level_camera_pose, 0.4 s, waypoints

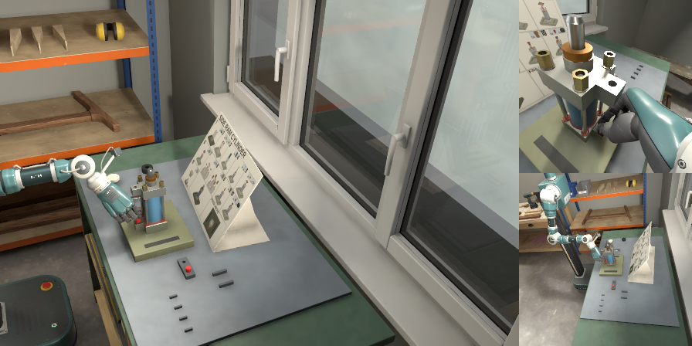R -323 1040 1281, 35 88 31, 66 0 -75, 0, tips 15 41 124, 19 51 126, 7 43 71, -9 40 63, -21 39 57. Base. Camera 1920, 3 56 83, 100 -6 0
R419760570535588531566500425000t500500500i500500500m500500500r500500500l500500500 B500500500

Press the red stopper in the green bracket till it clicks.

R419762570535588531566500425000t502519492i502481492m500500496r499501497l500501497
